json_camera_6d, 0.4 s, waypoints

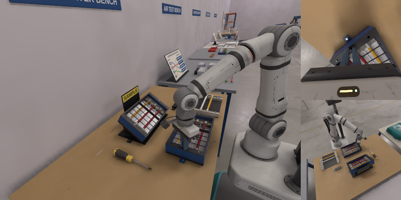R 146 194 599, 10 88 46, -44 -37 82, 8. Base. Camera 532, -8 -88 -46
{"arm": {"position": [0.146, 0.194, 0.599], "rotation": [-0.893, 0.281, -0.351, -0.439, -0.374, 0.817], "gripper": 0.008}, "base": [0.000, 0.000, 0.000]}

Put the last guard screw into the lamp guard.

{"arm": {"position": [0.147, 0.195, 0.600], "rotation": [-0.869, 0.301, -0.393, -0.485, -0.359, 0.797], "gripper": 0.023}, "base": [0.000, 0.000, 0.000]}
